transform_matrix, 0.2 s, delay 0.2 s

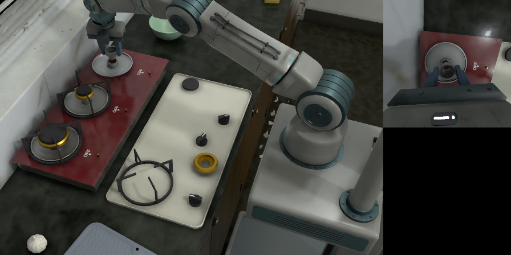R 745 -205 128, 3 -17 -98, -98 -19 1, 41. Camera 100 828 1067, 22 -64 -74, -94 -34 1
matrix: 0.190 -0.981 0.027 0.745 -0.966 -0.192 -0.173 -0.205 0.175 0.007 -0.984 0.128; gripper: 0.041

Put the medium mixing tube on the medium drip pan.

matrix: 0.187 -0.982 0.033 0.749 -0.966 -0.190 -0.175 -0.207 0.178 0.001 -0.984 0.122; gripper: 0.031
